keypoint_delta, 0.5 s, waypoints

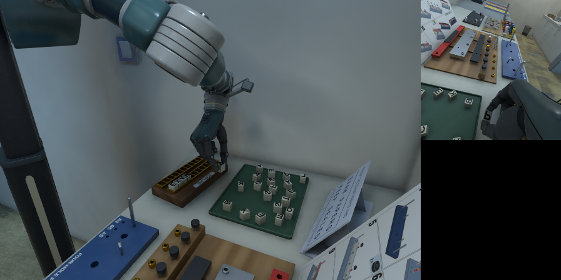R 17 344 607, 27 94 -20, -63 2 -77, 6, tips 15 31 124, 16 61 125, 6 44 65, -10 41 57, -22 41 52. Base. Camera 439, -1 41 91, 100 2 0

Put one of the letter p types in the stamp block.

R488496554428500447422499494t502511497i501489496m500501498r500502498l500500500 B500500500
